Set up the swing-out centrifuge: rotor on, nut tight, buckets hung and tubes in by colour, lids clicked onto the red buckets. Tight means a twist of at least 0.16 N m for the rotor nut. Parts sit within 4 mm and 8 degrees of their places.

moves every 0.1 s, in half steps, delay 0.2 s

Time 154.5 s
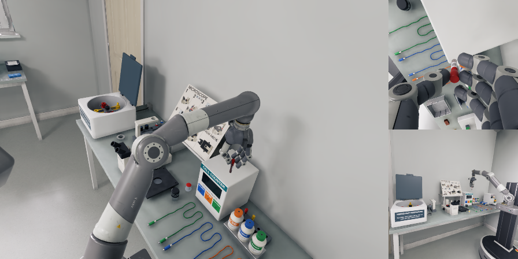C533 R558657448502600501596498527013t500483676i530515677m500519678r470514678e475610394

R397504541500476500500
R395510542498476501500t500502499i500499500m500496499r500499500
R397534541498476501500t500503499
R397558541501476502500t500504499i500498500e438492492
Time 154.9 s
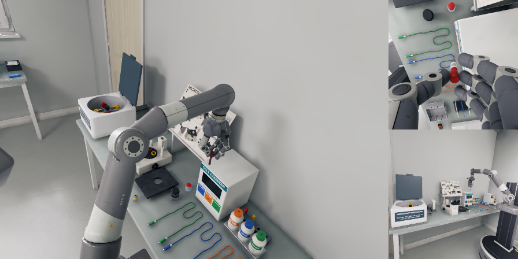C533 R532658458502600501589498546012t500483676i530515677m500519678r470514678e460605390

R397580541501476502500
R399592540500478500500t500503499
R405598539500480500500t500501500i500501500m500497499
R416596534500482500500
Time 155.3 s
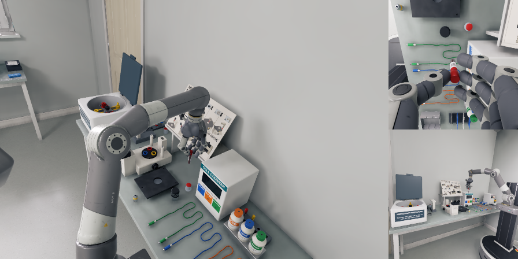C533 R509674467501600501579498562011t500484676i530514677m500519679r470513678e447604389

R444590522502486499500
R472580510502492499500t500501500m500498499r500501500
R490554503
R499526502
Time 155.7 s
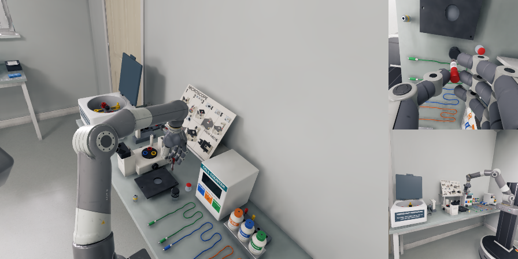C533 R496694472502600501572498570012t500483676i530515677m500519679r470513678e440607391

R500508500t500501499
R501502498
hold
hold
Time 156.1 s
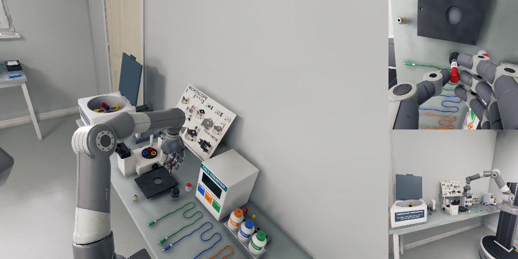C533 R496698473502600501572498570012t500483676i530515677m500519678r470514678e440607392

Rt500502499m500496499r500499500
Rt500503499i500499500 B503500500
B510500500
B518500500
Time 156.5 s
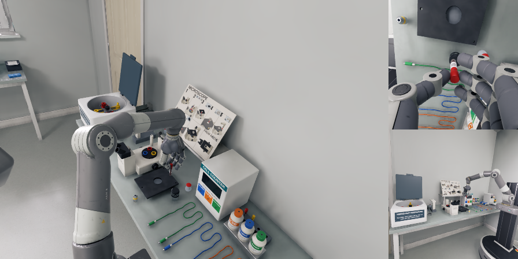C533 R496698472502600502572498570012t500483676i530515677m500519678r470513678e440607392

B525500500
Rt500502500m500497499 B532500500
Rt500501500i500501500 B539500500
B545500500
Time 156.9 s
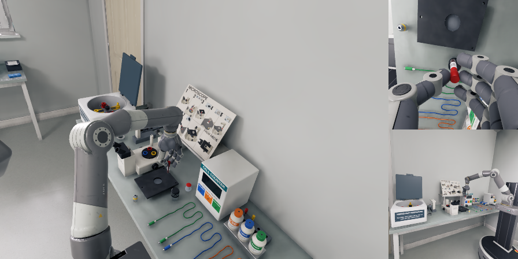C533 R490698481501600502572498570012t500484676i530514677m500519678r470513678e433607401

Rm500498499 B550500500
Rr500501500 B555500500
Rt500501500 B560500500
B563500500
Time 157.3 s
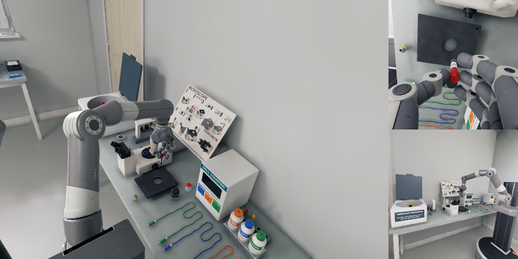C533 R476698498501600502572498570012t500483676i530515677m500519678r470513678e420607418

B566500500
B569500500
B571500500
B571500500
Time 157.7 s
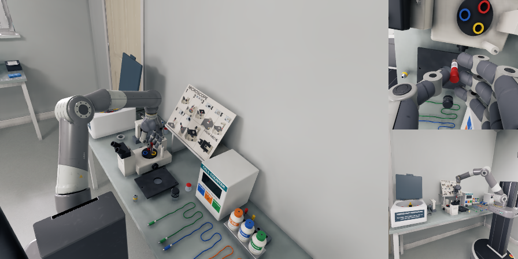C533 R461698518501600502572498570013t500483676i530515677m500519678r470514678e402607441

B571500500
B570500500
B569500500
B567500500
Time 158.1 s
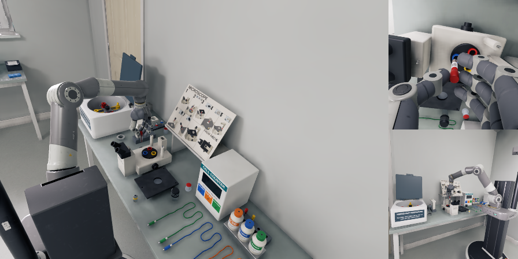C533 R439698546502600502572498570013t500483676i530515677m500519678r470514678e383607465

B563500500
B559500500
B555500500
B550500500
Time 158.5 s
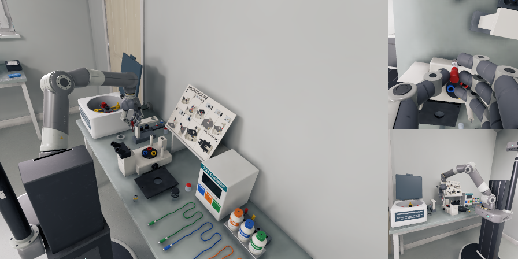C533 R423698565502600501572498570013t500483676i530515677m500519678r470514678e366607487

B545500500
B538500500
B532500499
B525500500
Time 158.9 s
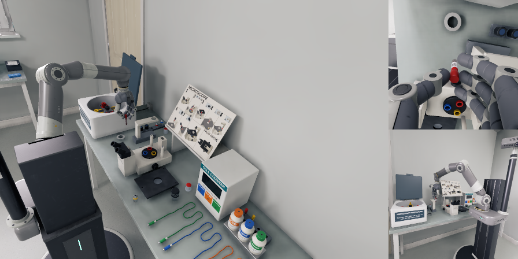C533 R410698582502600501572498570013t500483676i530515677m500519678r470514678e353607503

B518500500
B510500500
hold
hold
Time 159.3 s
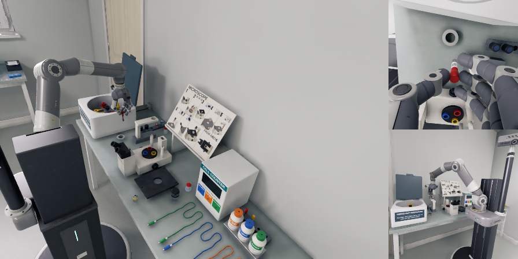C533 R404698590502600501572498570013t500483676i530515677m500519678r470514678e348607510

hold
hold
R494488508500498500500
R482472517500496500500
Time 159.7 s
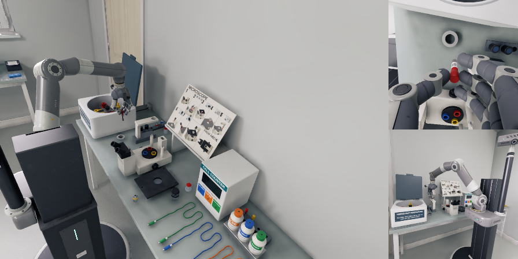C533 R404698590502600502572498570013t500483676i530515677m500519678r470514678e348607510

R461448538500490500500
R438432561500486500500
R426442577500482500500
R421468582500480500500
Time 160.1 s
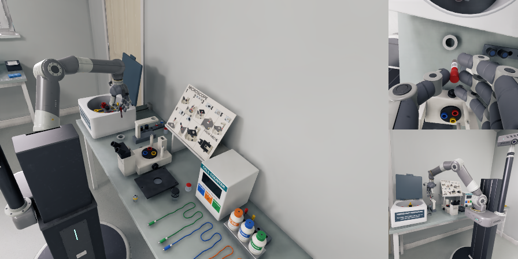C533 R398689596501600502568498573013t500483676i530515677m500519678r470514678e348608511

R424500579500482500500
R431526571501484502500
R451554549501488502500
R474568526501492502500
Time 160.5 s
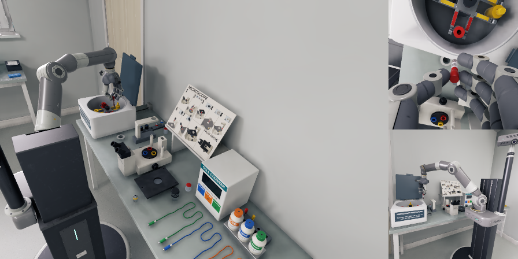C533 R380686615501600501556498583013t500483676i530515677m500519678r470514678e346617521

R489556511
R497532503
R500514500
hold
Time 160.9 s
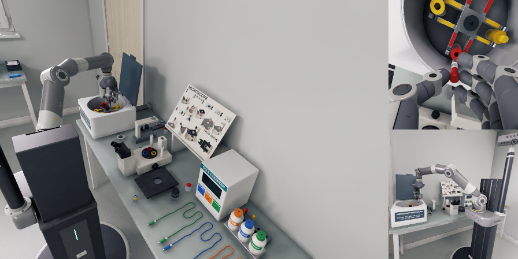C533 R376697619501600501553499585013t500483676i530515677m500519678r470514678e345622524

hold
R501502504498500501500
R502504508496500501500
R503512510497500503500
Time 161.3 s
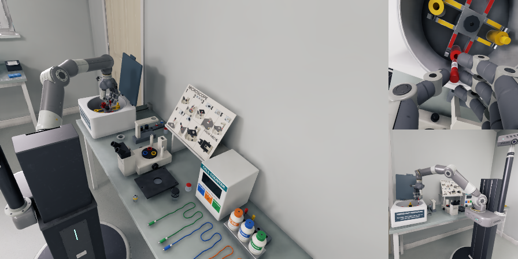C533 R376698619500600501553499585013t500483676i530515677m500519678r470514678e345622525

R504520507
R502524506
R501530502e492512508
R500534500
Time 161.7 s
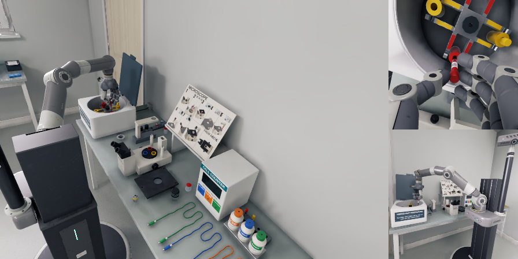C533 R377702621499600499553501585013t500483676i530515677m500519678r470514678e347625527

R500536500500500500500
R499536498
R499538498
R498536499
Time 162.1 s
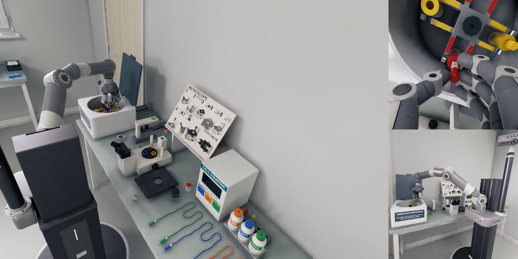C533 R377708621499600499553501585013t500483676i530515677m500519678r470514678e345628529

R498532499
R500520500
R500510500
hold
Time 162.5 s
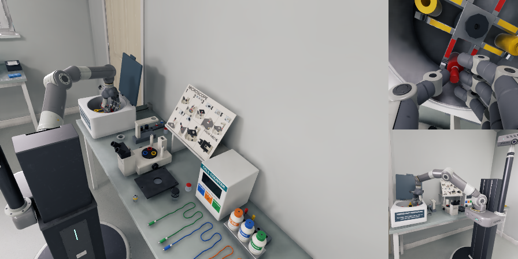C533 R376716621499600499553501585013t500483676i530515677m500519678r470514678e344629530

hold
hold
Rt500501500m500499500
Rt500501500m500499500
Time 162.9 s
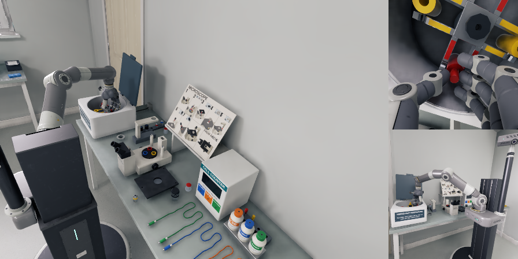C533 R376717621499600499553501585013t500483676i530515677m500519678r470514678e344629530

Rt500498500i500502500m500502500r500502500
Rt500497500i500503500m500503500r500503500
Rt500495500i500505500m500504500r500505500
Rt500491500i500508500m500507500r500509500
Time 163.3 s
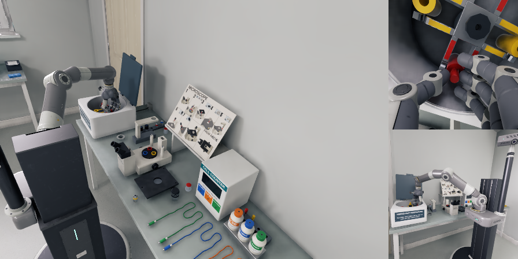C533 R376717621499600499553501585015t500482677i530516677m500520678r470515678e344629530

Rt500493499i500506500m500504499
Rm500501499
Rm500499500
hold
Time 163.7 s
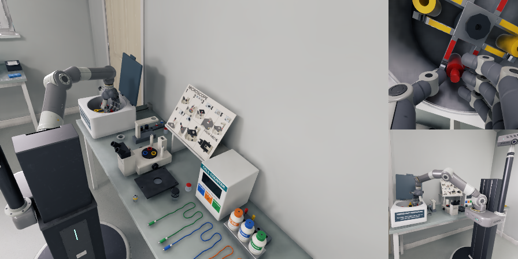C533 R376717621499600499553501585027t500475676i530523677m500525678r470523678e344629530

R500496500
R500486500
R501466498
R503440497
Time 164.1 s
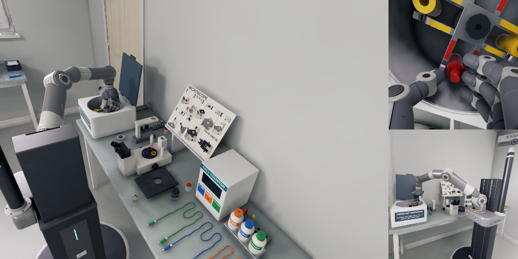C533 R376716621499600499553501585028t500474676i530523677m500524678r470524678e344629529

R513434488500504500500
R529448471500508500500
R546472450498512501500
R562488433498516501500
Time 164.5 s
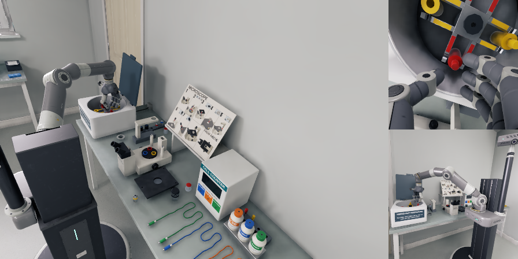C533 R380703617499600500556501583028t500474676i530523677m500524678r470524678e346623526

R573498426500518500500e502460464
R576500421500518500500
R570500424499516498500
R566500432499516498500
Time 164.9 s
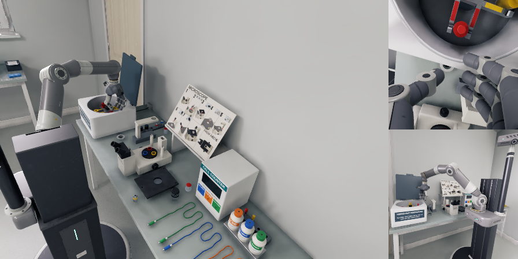C533 R393702604499600500565501576028t500474676i530523677m500524678r470524678e347614518

R551510446498514499500
R531528469
R513536488499502498500
R503532497500502500500
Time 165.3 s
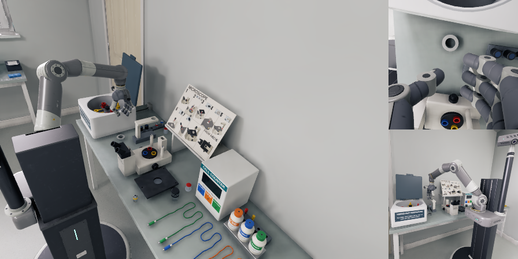C533 R405703590499600500573501569028t500474676i530523677m500524678r470524678e350610513

R499518498
R500508500
hold
hold
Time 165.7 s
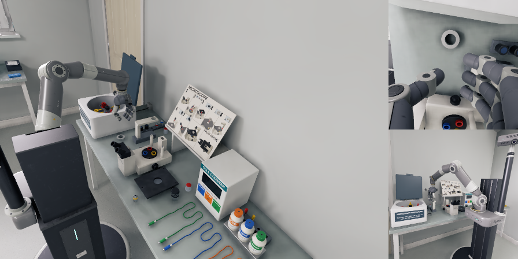C533 R406709590499600500573501568028t500474676i530523677m500524678r470524678e350611515

hold
B498500500
B492500500
B484500500
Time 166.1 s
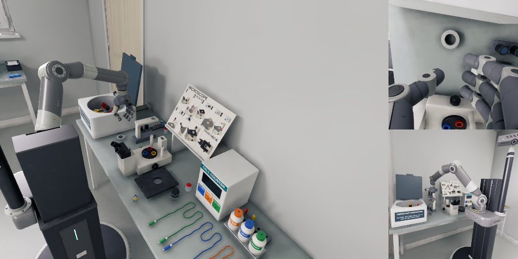C533 R406710590499600500573501568028t500474676i530523677m500524678r470524678e350611514

B476500499
B468500499
B460500499
B454500499
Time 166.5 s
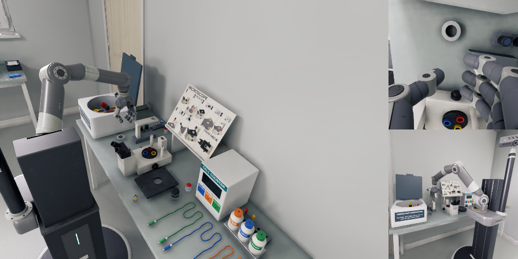C533 R414710580499600500573501568028t500474676i530523677m500524678r470524678e356611507

B448500499
B442500499
B438500499
B434500499
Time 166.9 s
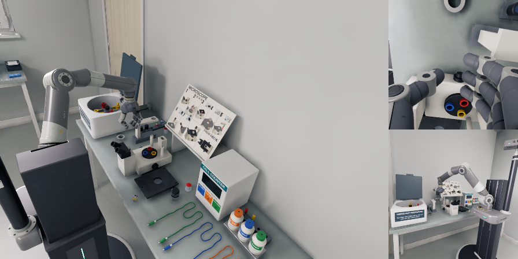C533 R427710564499600500574501568028t500474676i530523677m500524678r470524678e370611489

B432500499
B431500498
B430500498
B430500498
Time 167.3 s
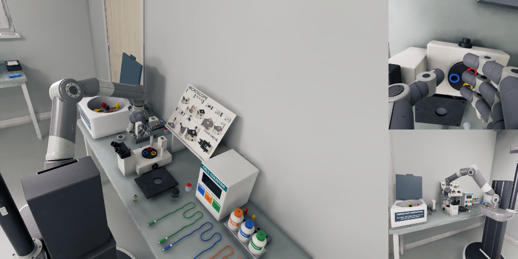C533 R446709540499600500574501568028t500474676i530523677m500524678r470524678e389611465

B432500499
B435500499
B439500499
B443500499
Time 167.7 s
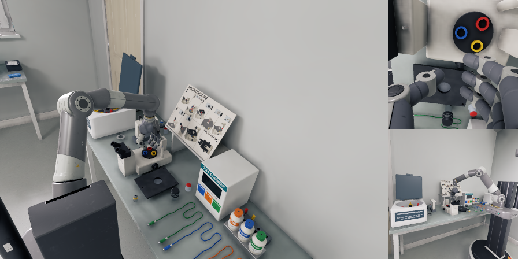C533 R464709516499600500574501567028t500474676i530523677m500524678r470524678e407611442

B449500499
B455500499
B461500499
B468500499
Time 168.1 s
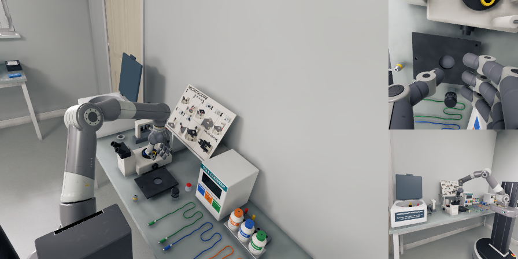C533 R479709497499600500574501567028t500474676i530523677m500524678r470524678e421611423

B477500499
B485500500
hold
hold
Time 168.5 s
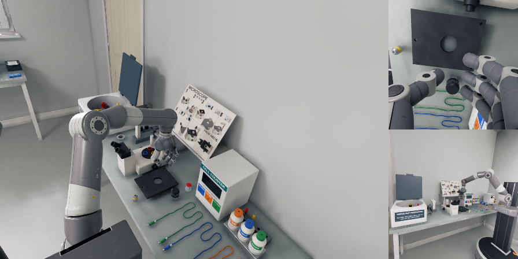C533 R486709488499600500574501567028t500474676i530523677m500524678r470524678e428611415

hold
hold
hold
hold
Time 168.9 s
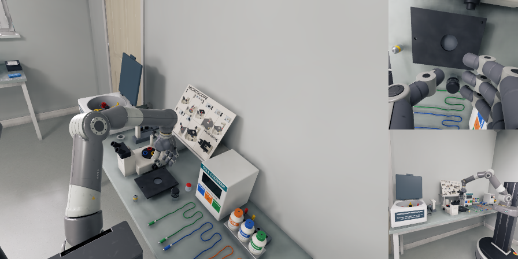C533 R486709489499600500574501567028t500474676i530523677m500524678r470524678e428611415

hold
R509490495500502500500
R520476490500506500500
R548448480500512500500
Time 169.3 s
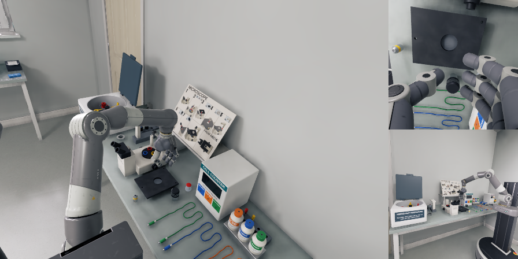C533 R486709488499600500575501566028t500474676i530523677m500524678r470524678e428611414

R576420468500516500500
R595400459500522500500
R600394456500524500500
R602406455500524500500
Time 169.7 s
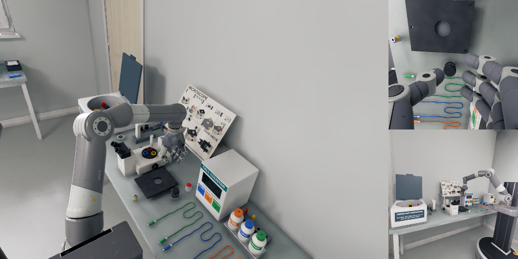C533 R501693482499600500582500557028t500473676i530523677m500524678r470524678e435607411

R604424455500524500500
R604454455499524498500
R604482457499524498500
R604498457500526500500
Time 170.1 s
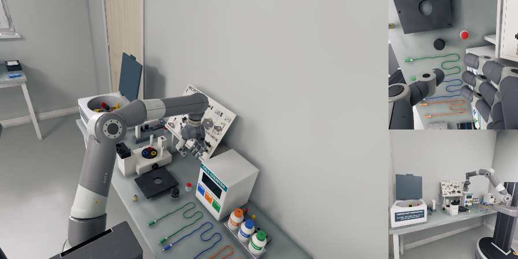C533 R524676472500600501591500541028t500473676i530523677m500524678r470524678e447607410

R604502457500526500500e562530520
R604500455499524498500
R602500455499524498500
R604500455499524498500
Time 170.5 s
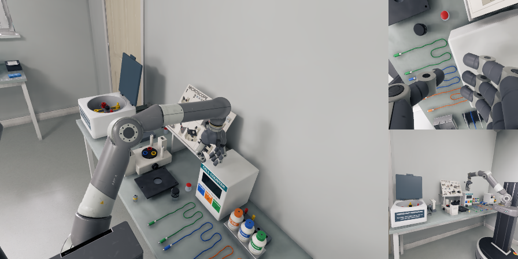C533 R549675462500600500598500520028t500473676i530523677m500524678r470524678e461613413

R604502455499524498500
R602502457501524498500
R602502457501524498500
R602504455501524498500
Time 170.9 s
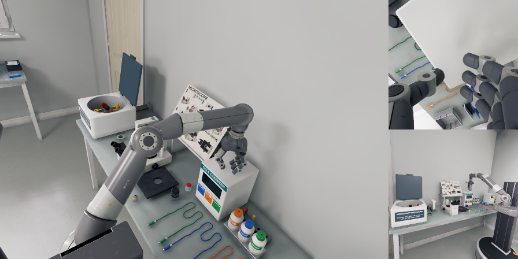C533 R569676453501600500600499504028t500473676i530523677m500524678r470524678e480621413

R602512457502524499500
R591530460500522500500
R580548465499520498500
R571558472501518498500
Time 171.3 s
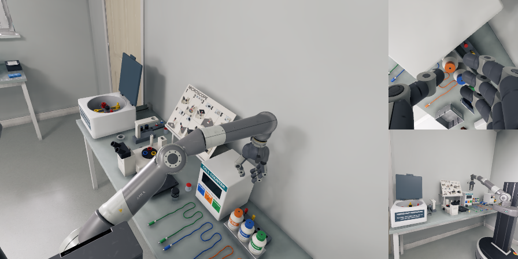C533 R591679443501600499599499486028t500473676i530523677m500524678r470524678e503636406

R565576474501514498500
R556590476502512499500
R531584491
R512572499501502498500
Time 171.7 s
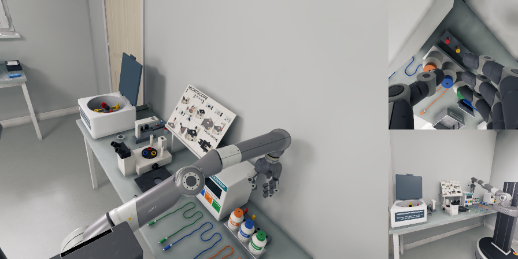C533 R605696437501600499597499474028t500473676i530523677m500524678r470524678e517651398

R501572502
R501586502499500498500
R501594502e481516536
R499590502
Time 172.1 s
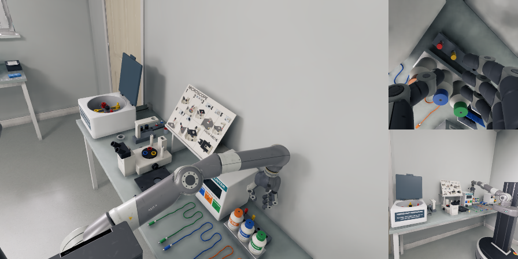C533 R607713437501600500596499473028t500473676i530523677m500524678r470524678e513651404

R498572501
R500544500
R500522500
hold
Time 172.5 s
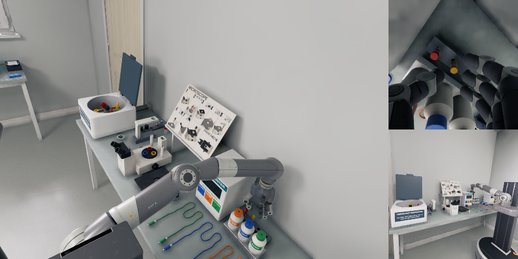C533 R607729437501600499596499473028t500473676i530523677m500524678r470524678e511655409

hold
hold
R500500500
R499504498
R498512494
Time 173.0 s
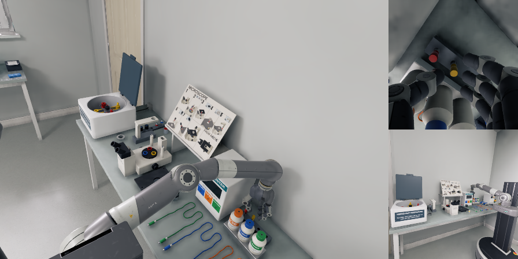C533 R607730437502600500596498474028t500473676i530523677m500524678r470524678e511655409

R498522492
R497532490500502500500
R498536492
R499524496
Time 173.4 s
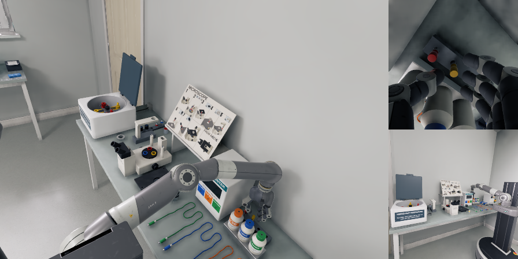C533 R606734436502600500596498473028t500473676i530523677m500524678r470524678e510655410

R499510498
R499502498
hold
hold
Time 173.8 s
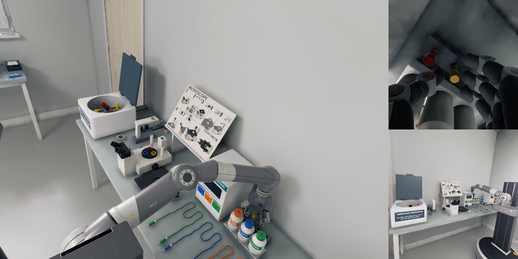C533 R606738435502600499596498473028t500473676i530523677m500524678r470524678e510656411

Rt500504500i500496500m500495500r500495500
hold
R500500500t500504500i500496501m500495500r500495500
Rt500504500i500496500m500495500r500495500
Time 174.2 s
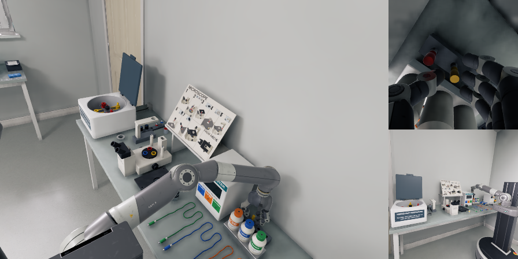C533 R606738435502600499596498473021t500476676i530520678m500520678r470520678e510656411

Rt500504500i500496500m500495500r500496500
Rt500504500i500496500r500497500
Rt500501500i500500501m500499500r500499500
Rt500503499i500499500m500498499r500499500
